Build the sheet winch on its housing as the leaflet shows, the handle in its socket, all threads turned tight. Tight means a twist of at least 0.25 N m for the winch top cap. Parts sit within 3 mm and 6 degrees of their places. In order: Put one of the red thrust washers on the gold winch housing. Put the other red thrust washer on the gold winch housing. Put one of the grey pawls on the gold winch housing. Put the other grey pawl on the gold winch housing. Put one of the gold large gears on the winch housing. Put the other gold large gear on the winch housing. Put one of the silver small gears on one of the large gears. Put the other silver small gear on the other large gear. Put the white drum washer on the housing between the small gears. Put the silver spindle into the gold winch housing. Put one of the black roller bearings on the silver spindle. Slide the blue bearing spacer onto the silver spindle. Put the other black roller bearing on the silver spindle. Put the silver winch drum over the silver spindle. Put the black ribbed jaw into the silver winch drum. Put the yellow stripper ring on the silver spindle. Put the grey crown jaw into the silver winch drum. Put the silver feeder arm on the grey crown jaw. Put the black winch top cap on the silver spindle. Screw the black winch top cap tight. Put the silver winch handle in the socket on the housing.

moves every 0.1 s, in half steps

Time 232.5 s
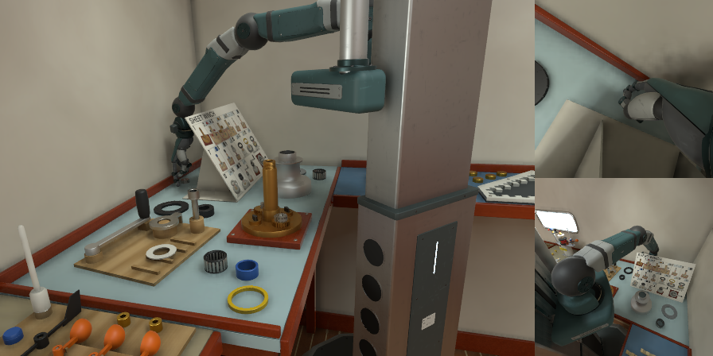C518 R435588550547584474426554541000t533578595i529612621m505540564e495475522

R488500443498490499500
R488500443500490500500
R489498442500488500500
R491498443500488500500
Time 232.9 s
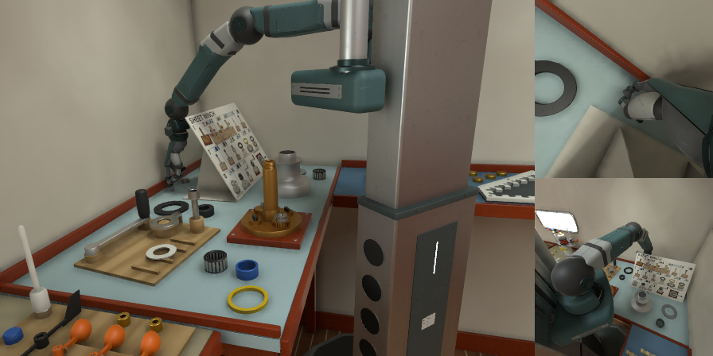C518 R432588539549584478423554535000t533578595i529610621m505540564e492472516

R488500443500490500500
R488500443500490500500
R490500444500490500500
R489498449500490500500
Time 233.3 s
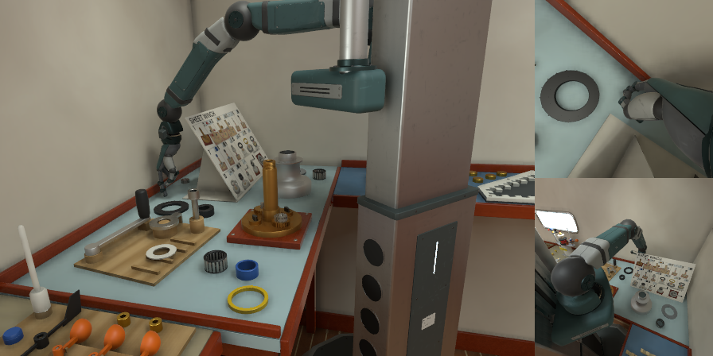C518 R430588527551584482421554529000t533578595i529610621m505540564e490470509

R494500461500492500500
R495500474
R498500487500498500500
hold
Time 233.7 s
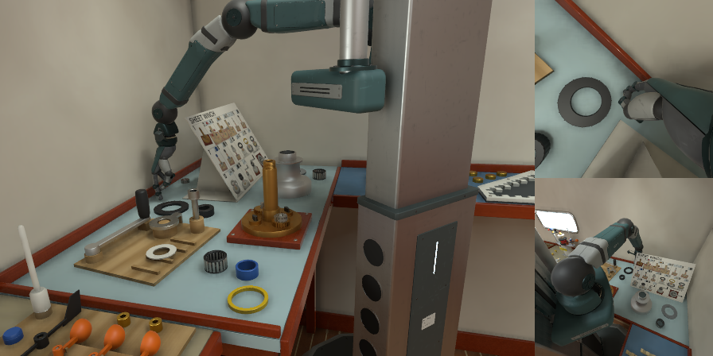C518 R429588521552584484420554525000t533578595i529610621m505540564e489469506

hold
hold
R500486500
R500470504
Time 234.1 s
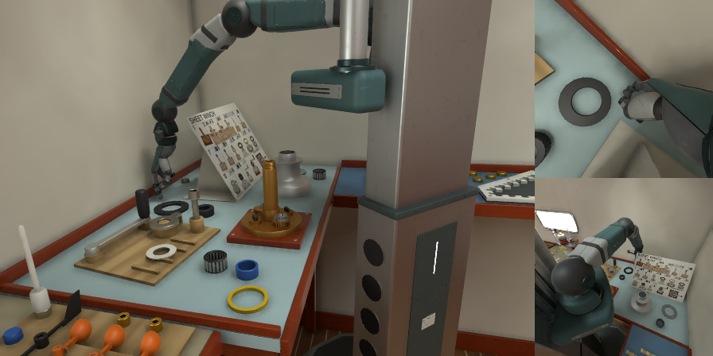C518 R429586521552584484420554525000t533578595i529610621m505540564e489468506

R501462514500502500500
R504466531500506500500
R508470564500512500500
R514474596500518500500
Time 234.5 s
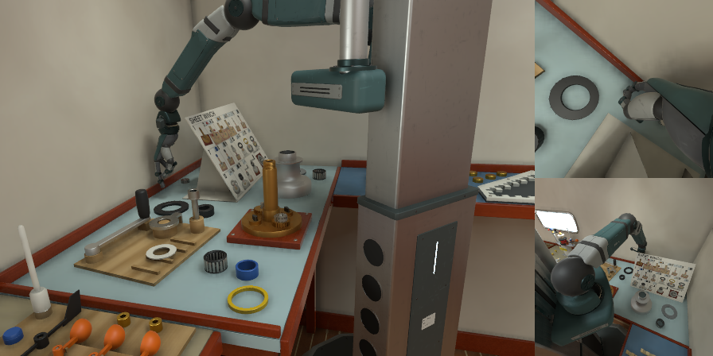C518 R430579530550584481421554530000t533578595i529610621m505540564e491463509

R517480617500522500500
R520486623500522500500
R520492620500520500500
R518494612500518500500
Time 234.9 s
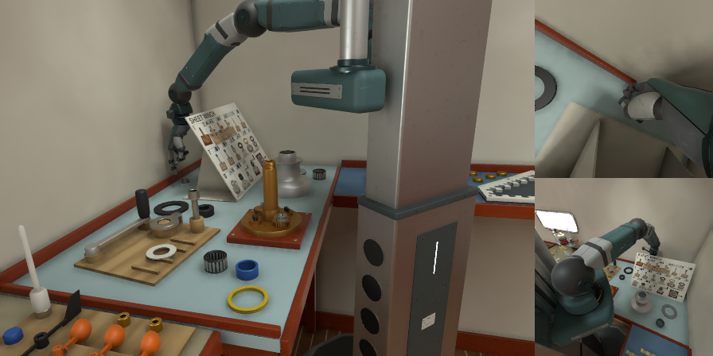C518 R434576555547584473427554542000t533578595i529610621m505540564e496467522

R514496584500514500500
R510498553500510500500
R504500524
R502500508
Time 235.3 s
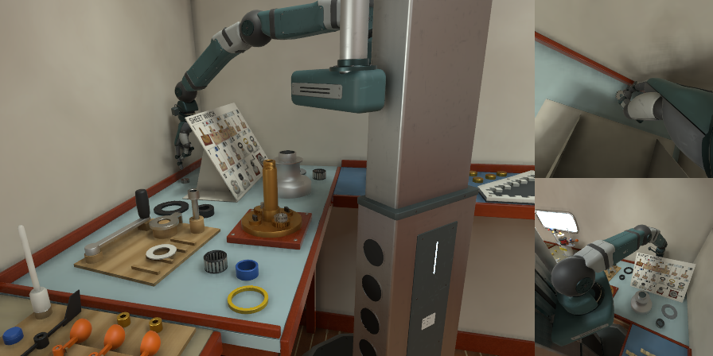C518 R435576564545584470430554546000t533578595i529610621m505540564e499473527

hold
R500500500
R500502500
R502512501
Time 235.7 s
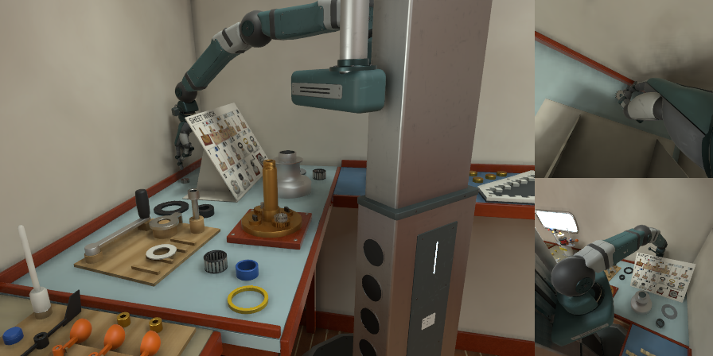C518 R435576565545584470430554546000t533578595i529610621m505540564e499474527

R505524503
R508534503500502500500
R510538504
R508534503
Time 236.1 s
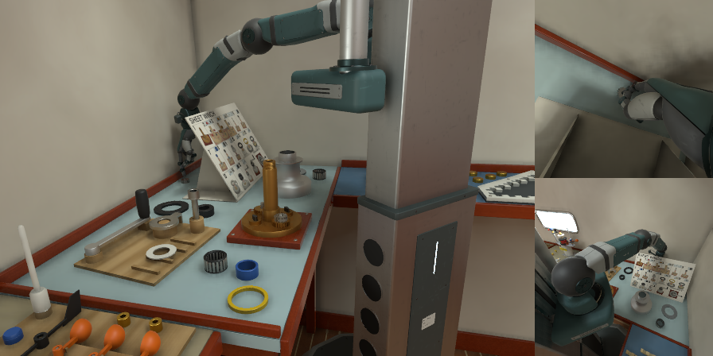C518 R437583565545584470430554547000t533578595i529610621m505540564e499479528

R503526502
R500516500500500500500
R500512500
hold
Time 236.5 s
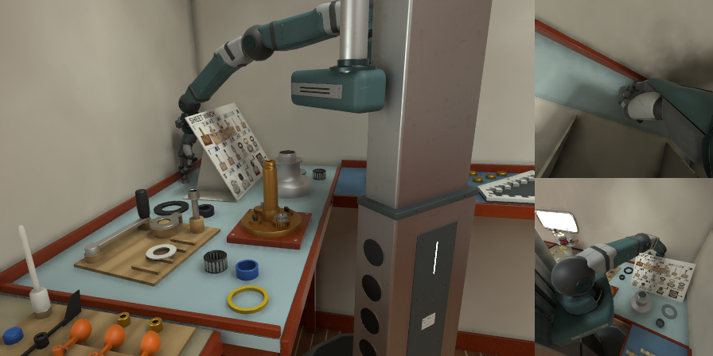C518 R437587566545584470430554547000t533578595i528610621m505540564e500483528

hold
hold
R501502498
R500502496
R499502490i501500500
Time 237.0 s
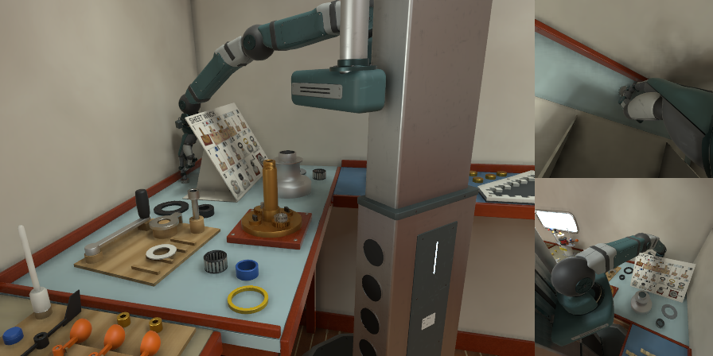C518 R437587565545584470430554547000t533578595i528610621m505540564e499483528

R499502486498498499500
R498502480498496499500
R500502474500494500500
R498502468500494500500
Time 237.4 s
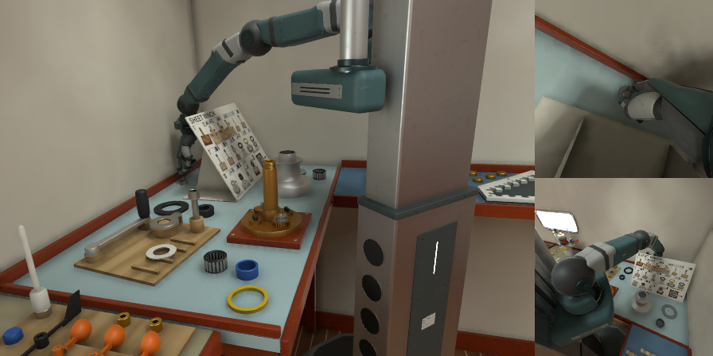C518 R437587561545584471429554545000t533578595i529610621m505540564e498480527

R498502466498494499500
R497502467499494497500
R498502466498494499500
R498502466498494499500
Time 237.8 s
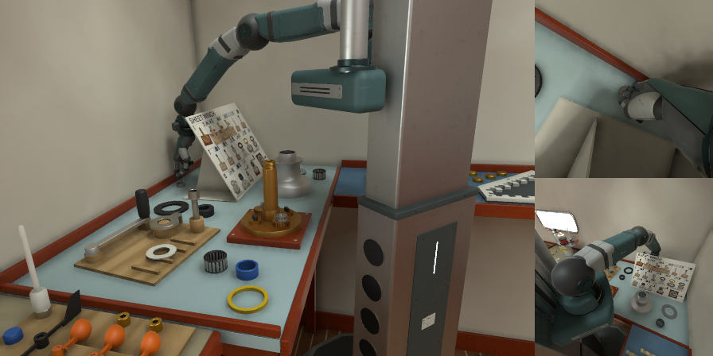C518 R436587555547584473427554543000t533578595i529610621m505540564e496476524

R498502466498494499500
R498502466498494499500
R498502466498494499500
R498502466498494499500
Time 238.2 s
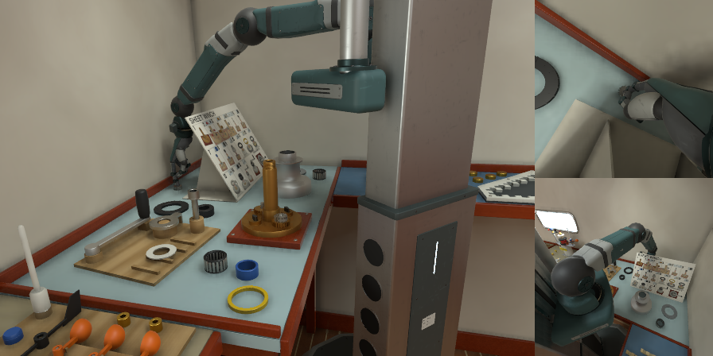C518 R435587547548584475425554539000t533578595i529609621m505540564e495473521

R498502466498494499500i501501500
R498502466498494499500
R498502466498494499500
R498502466499494497500
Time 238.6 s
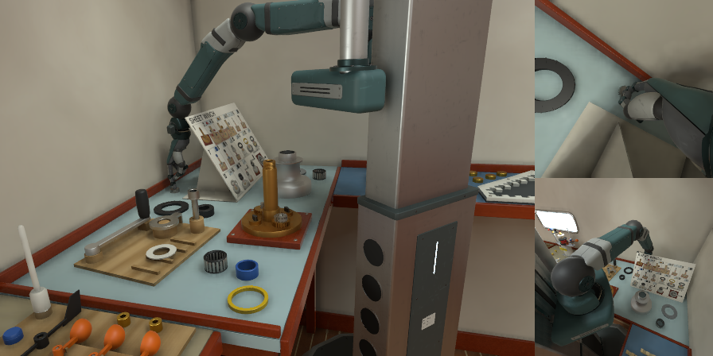C518 R434587541549584477424554536000t533578595i529610622m505540564e493470517

R498502466498494499500
R498502466500494500500
R498502466498494499500
R498502466499492497500i500501499
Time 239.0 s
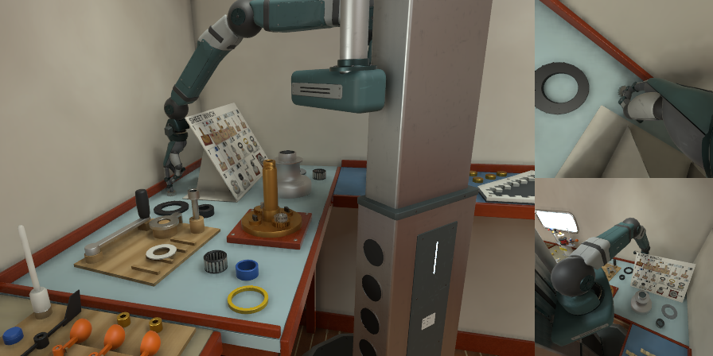C518 R434587534550584479423554533000t533578595i529610622m505540564e492468514

R495502466499492497500
R497502467498494499500
R498502466500494500500
R498502466500494500500
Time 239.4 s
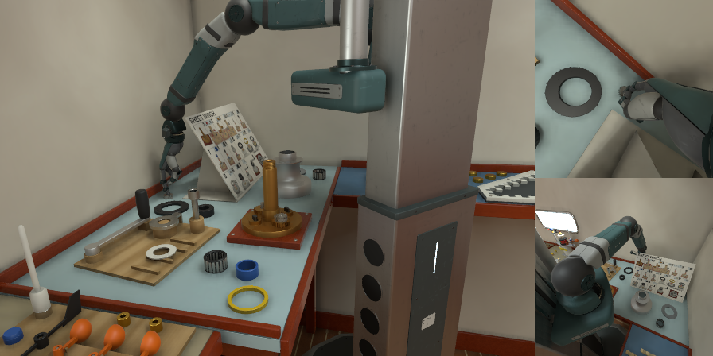C518 R433587527550584481421554529000t533578595i528610621m505540564e491466510

R498500466499494497500i501501500
R497500467499494497500
R496502472500494500500
R498502480500496500500
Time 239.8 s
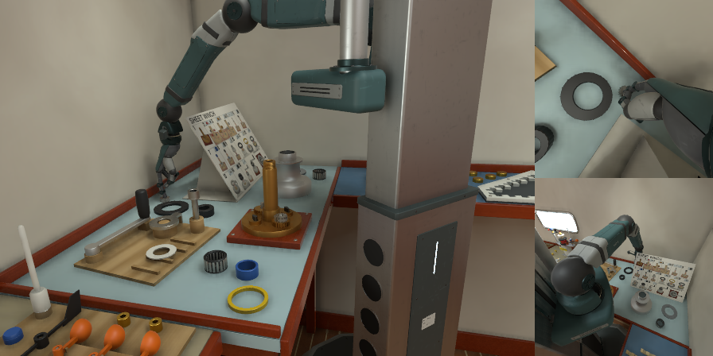C518 R432587521551584483420554526000t533578595i529610621m505540564e490465507

R500502488
R500502493499498497500
hold
hold
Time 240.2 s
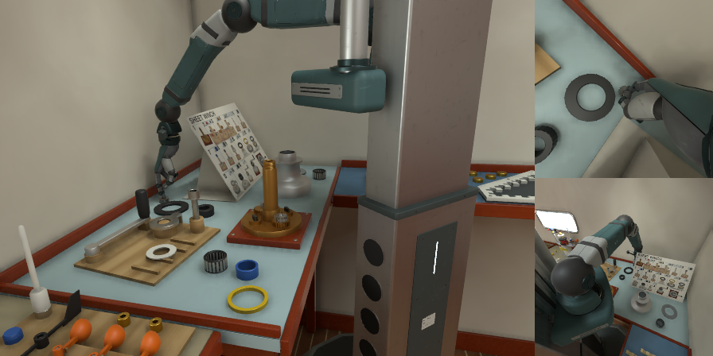C518 R432587520552584484420554525000t533578595i529610621m505540564e489465506

R502502501
hold
hold
R502490501
R502476501
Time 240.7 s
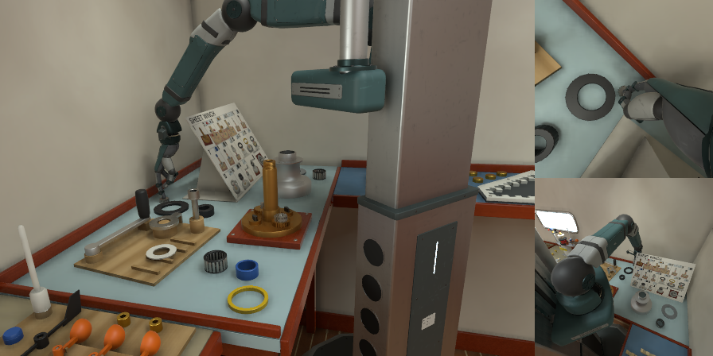C518 R432586520552584484420555525000t533578595i529611621m505540564e489465506

R499456502500500500500
R499446502i500499500
R500450500
R502464501
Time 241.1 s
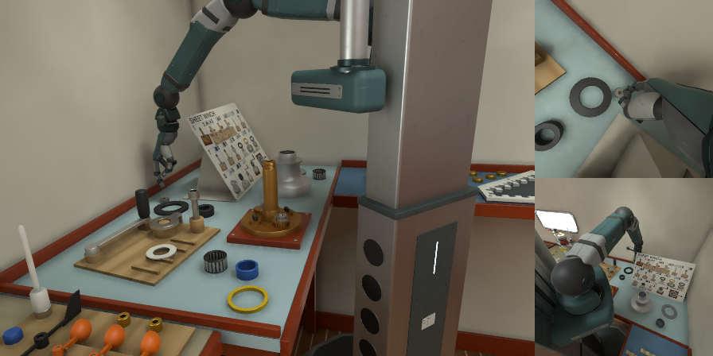C518 R432576520552584484420554525000t533578595i529610621m505540564e491457505

R500482500
R499492502
hold
R500500500
hold
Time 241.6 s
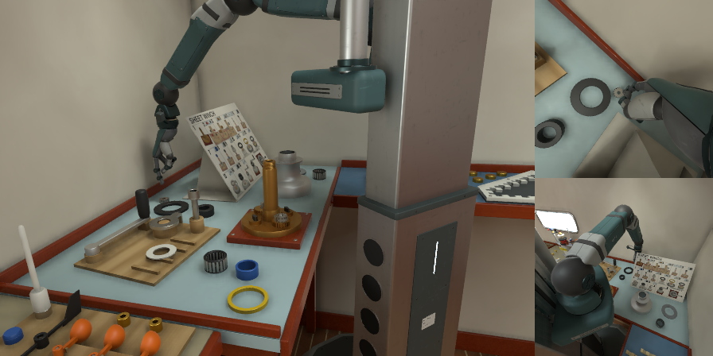C518 R432574520552584484420555525000t533578595i529610621m505540564e491455505

hold
Rt500498502i499500500
Rt499485515i496499501m501501501
Rt493453531i491498502m501502505
Rt488426527i489497502m501501506
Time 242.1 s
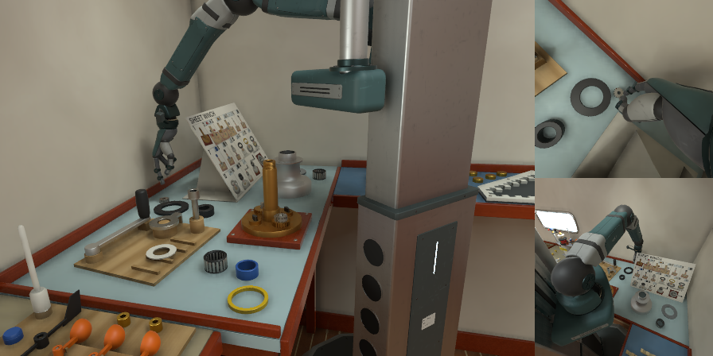C518 R432574520552584484420555525000t531562611i525609622m506541566e491455505

Rt486430513i492497502m500502507
Rt488453499i495497501m500502505
Rt493477496m500502504
hold
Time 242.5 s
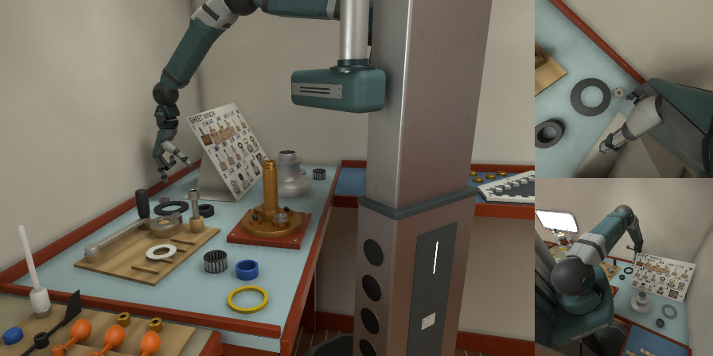C518 R432574520552584484420555525067t516492624i516604624m506543573e491455505

hold
hold
R489496491503488507500t499512501i499487501
R478494482506476513500t499516501
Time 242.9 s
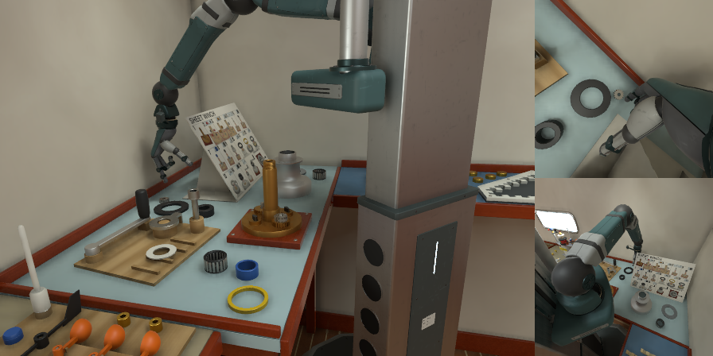C518 R430574519550586488417552521060t515495624i515596626m506543574e491454505

R471496475511464521500t500514501i500488500
R469500474513454525500t500511500i500491500
R471504478516450527500t500512500i500489500
R477508484518452528500t500503500i500499500
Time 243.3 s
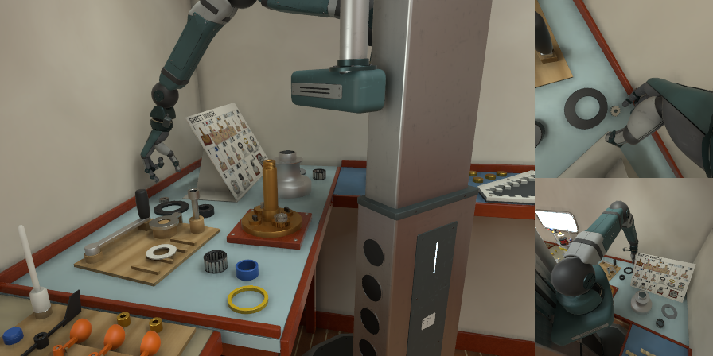C518 R424575515535593511407536497037t515511625i515582626m506544574e491451500

R483510489522454530500t500504500i500497500m500500499
R487512494523456531500t500503500i500496500m500500499
R494516499526460530500t500503500i500496500m500501500
R495522504528464534500t500503500i500496500m500500501
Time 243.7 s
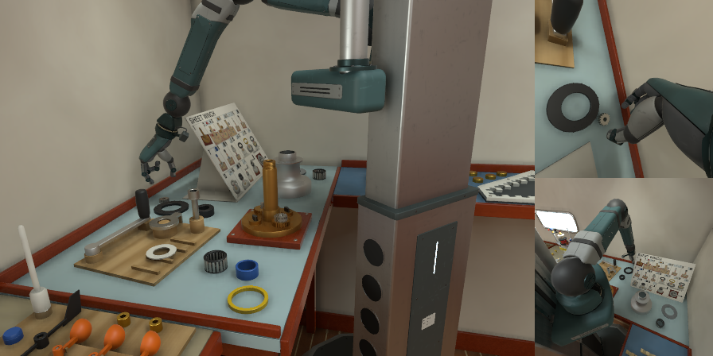C518 R420578515507593535406518472034t515513625i515580626m506544574e491449498

R499528513531468538500t500499500i500499500
R501534517532474539500t500504499i500495499m500500499
R503538518525482532500t500502500i500499500m500500499
R503538514517490522500t500503500i500496500
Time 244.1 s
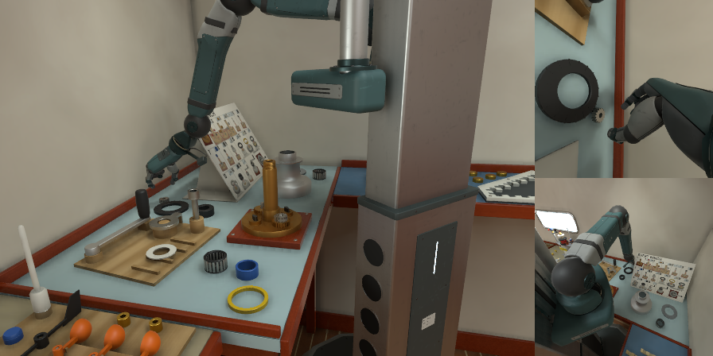C518 R419584519479583551409503459030t515516624i515577625m506544574e489456499

R502526508509496512500t500501500i500501500m500500501
hold
hold
hold
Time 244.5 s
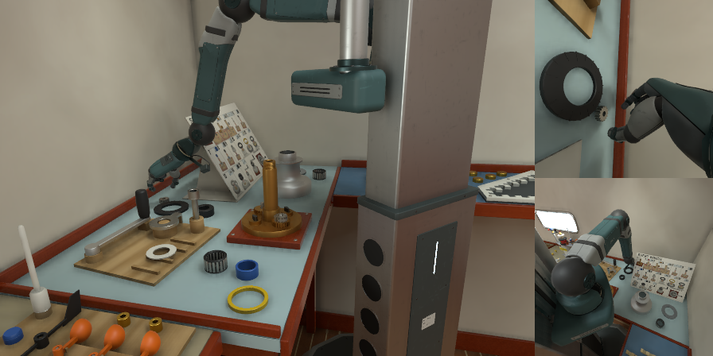C518 R419587520475581553409500458029t515517624i515577625m506544575e488460500

R498514499
R498528499
R498536499
R498534499
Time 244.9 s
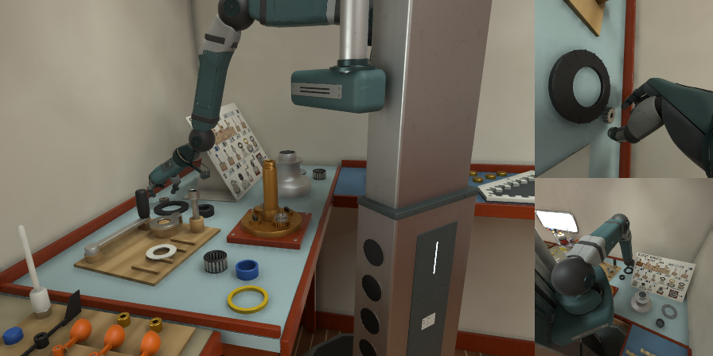C518 R419592520475581553409500458029t515517624i515577625m506544575e488464500

R498530499
R501524498
R501514498
hold
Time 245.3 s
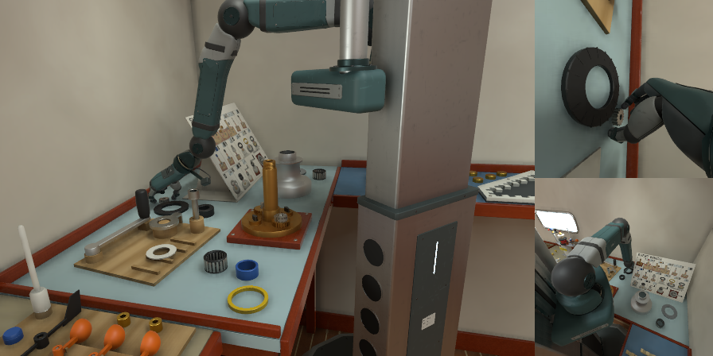C518 R419596519475581553409500458029t515517624i515577625m506544575e487469500

hold
Rt500505500i500495500
hold
Ri500495500
Rt500504500i500495500
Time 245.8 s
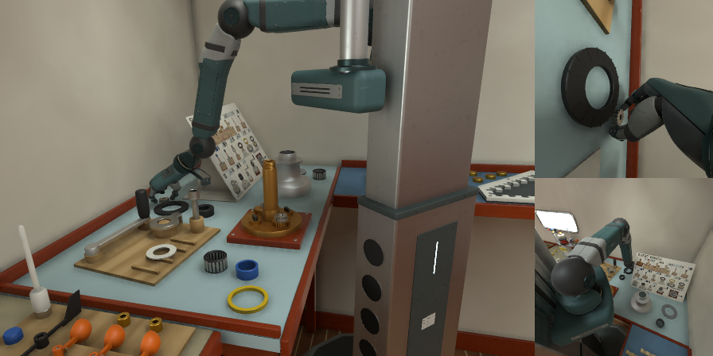C518 R419596519475581553409500458023t514521624i515573625m506544575e487469500

Ri500495500
Rt500504500i500495500
Rt501504500i500494500
Rt500504500i500494500
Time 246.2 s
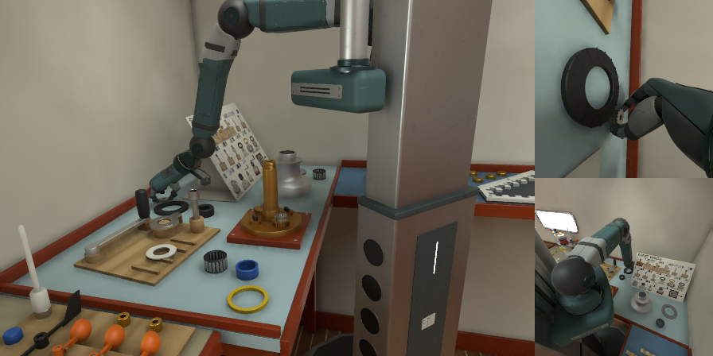C518 R419596519475581553409500458017t515525624i515568626m506544575e487469500

Rt501504500i501494500
Rt501502499i501496499m500500499
Rt501506499i501493498m500500498
Rt501510498i502489497m500500497
Rt501511497m500500497
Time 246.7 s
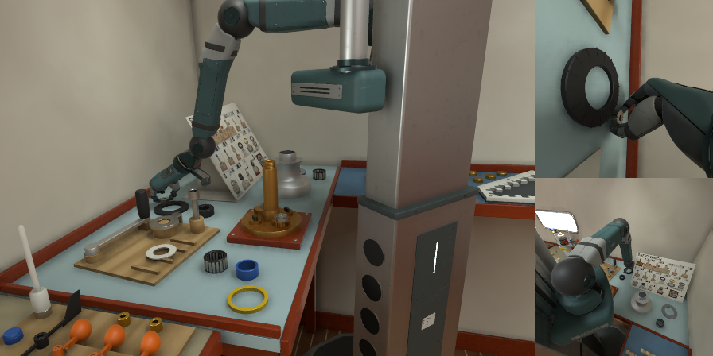C518 R419596519475581553409500458015t515525624i515566625m506544573e487469500

Rt501512497i501489497m500500497
Ri501489497m500500497
Rt501511498m500500497
Rt501507499i501492498m500500497
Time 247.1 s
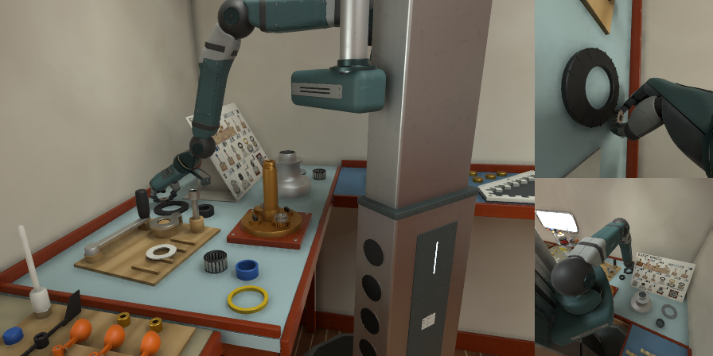C518 R419596519475581553409500458014t515526624i515566625m506544568e487469500

R500498500t501505499i501495499m500500497
R500486500498502499500m500500497
R504470498495504497500m500500499
R512454488486508492500t500506499
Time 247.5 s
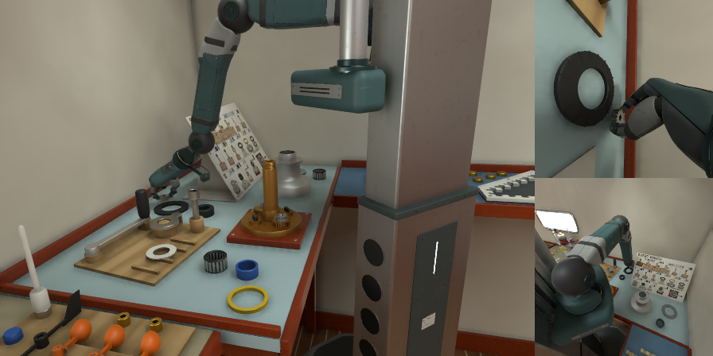C518 R420593519478583551409501459015t515525624i515566626m506544566e487466500

R521446478478516486500
R528452470469524481500t500507499i501493499
R533462469464532475500t500508498i501492498
R536470468462536474500t500509498i501491498m500500499
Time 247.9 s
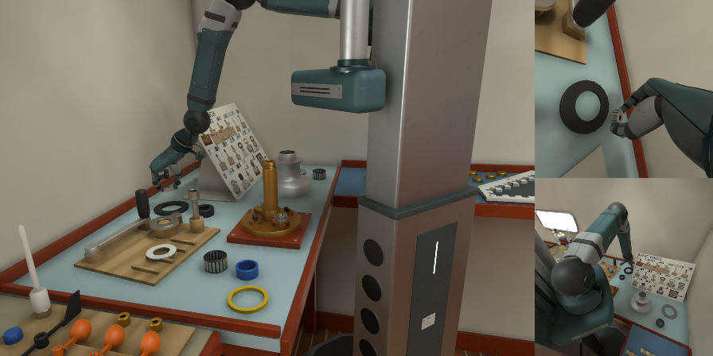C518 R426584512498594533403507476015t515526624i515566626m506544566e490452498

R538472469465540473500t501510498i501490497m500501498
R538474472466542475500t501511498i501489497
R537478474469544474500m500501498
R539482475473546476500
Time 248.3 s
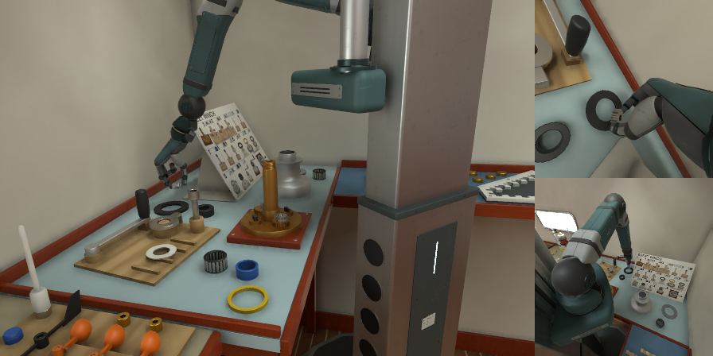C518 R435579505522597507402522504015t515526624i515566625m507545563e492444496

R539482475475546475500i502489497
R538484476478548475500t501510498i502491498
R540486478481550474500t501511497i502490497
R541488479482550475500t501510498i501491498
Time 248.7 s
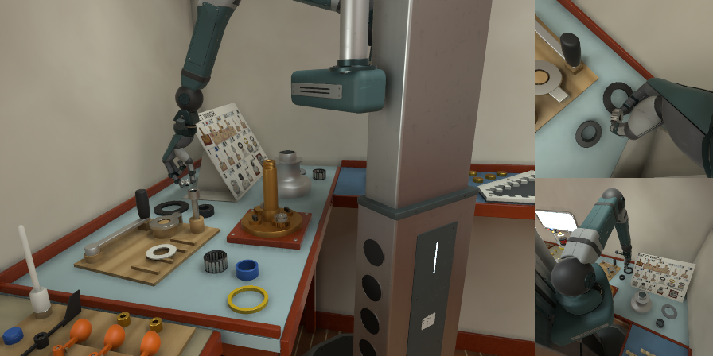C518 R444576499537591482414541531015t515526624i516566626m507545563e494440495

R542488477485550474500t501509498i501492498
R542490477488550474500t500505499i500495499m500499501
R541492479491550473500i501494499m500499502
R543494480492552474500
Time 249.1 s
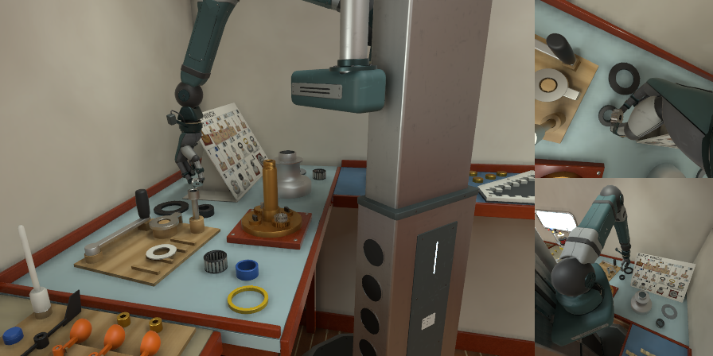C518 R453574493542581459440558555015t515526624i515567626m507544564e495438494

R545494481495552474500m500500502
R548494480498552473500m500500502
R549496478501550472500t501505499
R549500478503550472500
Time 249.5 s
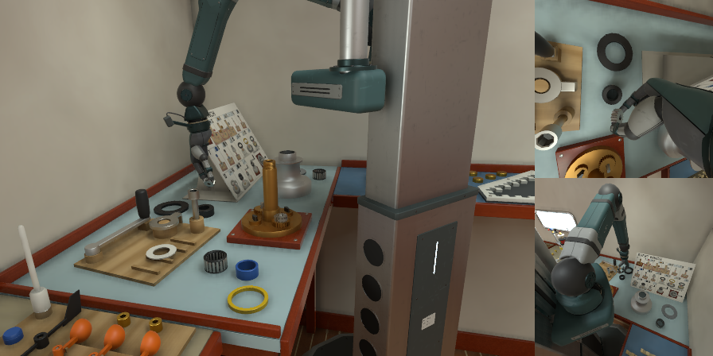C518 R463572488538573444476567570015t515526624i516567626m507544566e495437493

R550500477506550471500
R550500477509548470500
R552502476513548468500
R552504476516546467500
